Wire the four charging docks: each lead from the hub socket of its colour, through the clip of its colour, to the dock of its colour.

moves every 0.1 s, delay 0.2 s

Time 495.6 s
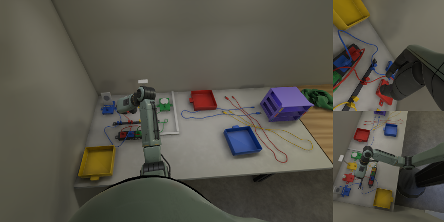C551 R446681392497591541400500492012t520535649i521578650m508553589r487549580e491655295 E483551

hold
R502493495501500500500
R505485490503501500500
R509477484505502500500
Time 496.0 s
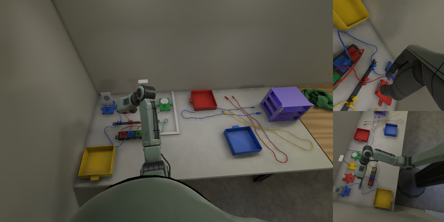C551 R447680391497591541400500492012t520535649i521578650m508553589r487549580e491656295 E483551

R513472478506503500500
R515472473506503500500
R517476470506503500500
R518480468505503500500
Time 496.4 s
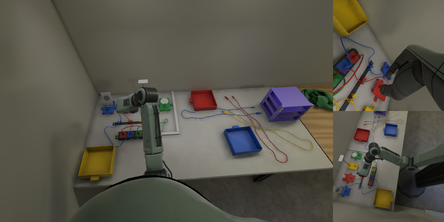C551 R452668382498587550400500496012t520535649i521578650m508553589r487549580e493660286 E483551

R518482468505503500500
R514486474504502500500
R510491482502501500500
R505496492
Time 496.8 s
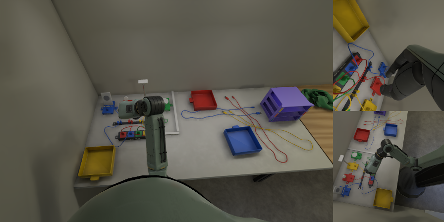C551 R460660369500582557400500500012t520535649i521578650m508553589r487549580e496665275 E483551

hold
hold
hold
R500500499
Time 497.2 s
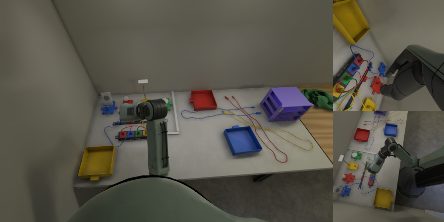C551 R461659367500582557400500501012t520535649i521578650m508553589r487549580e497665274 E483551

hold
hold
hold
hold
